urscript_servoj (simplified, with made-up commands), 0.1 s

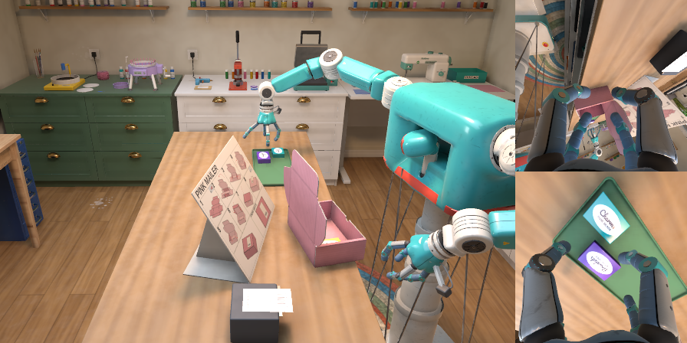R joints 81 88 -113 67 120 -64 -95, 412 -653 102, -1 1 -100, 18 98 0, 109, tips 0 -61 123, 40 0 124, 0 61 123, -96 0 108. L joints 20 97 -34 124 112 -38 -112, 384 331 149, 32 -56 -77, 73 66 -17, 44, tips 0 29 123, 29 0 123, 0 -29 123, -29 0 123. Torso joints 502. Base. Camera 907 1010 773, -24 -87 -43, -97 26 1
right: servoj([1.4140, 1.5411, -1.9648, 1.1705, 2.0903, -1.1086, -1.6569])
right: rq_move(34)
right: set_thumb([0.000, -0.061, 0.123])
right: set_index([0.040, 0.000, 0.124])
right: set_middle([0.000, 0.061, 0.123])
right: set_ring([-0.096, 0.000, 0.108])
left: servoj([0.3449, 1.6899, -0.5893, 2.1589, 1.9536, -0.6632, -1.9561])
left: rq_move(166)
left: set_thumb([0.000, 0.029, 0.123])
left: set_index([0.029, 0.000, 0.123])
left: set_middle([0.000, -0.029, 0.123])
left: set_ring([-0.029, 0.000, 0.123])
set_torso([0.502])
set_base([0.000, 0.000, 0.0000])

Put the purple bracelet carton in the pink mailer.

right: servoj([1.3447, 1.4702, -1.9471, 1.1159, 2.1148, -1.0625, -1.6694])
right: set_index([0.041, 0.000, 0.124])
right: set_middle([0.000, 0.062, 0.123])
right: set_ring([-0.097, 0.000, 0.106])
left: servoj([0.3439, 1.6910, -0.5888, 2.1596, 1.9545, -0.6622, -1.9567])
left: rq_move(165)
left: set_thumb([0.000, 0.029, 0.122])
left: set_index([0.030, 0.000, 0.123])
left: set_ring([-0.030, 0.000, 0.123])
set_base([0.000, 0.000, -0.0003])
